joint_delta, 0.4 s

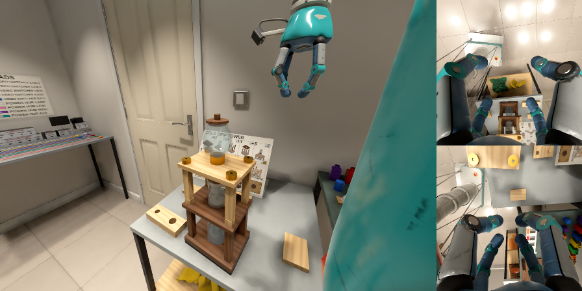R joints 67 129 -53 141 -58 83 -21, 219 -413 489, 1 0 -100, -59 -81 -1, 28, tips 0 -20 123, 20 0 123, 0 21 123, -20 0 123. L joints 69 84 -32 128 -63 109 117, 306 320 535, 1 0 -100, 63 77 0, 77, tips 0 45 123, 45 0 123, 0 -46 123, -46 0 123. Torso joints 591. Base. Head -50 20. Camera 135 -71 486, 61 -72 -34, -77 -64 0

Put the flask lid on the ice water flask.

R362621546526536390398499t500501500i500500500m500500500r499500500 L497502500502498497499501t500500500i500500500m500499500r500500500 T501 B500500500
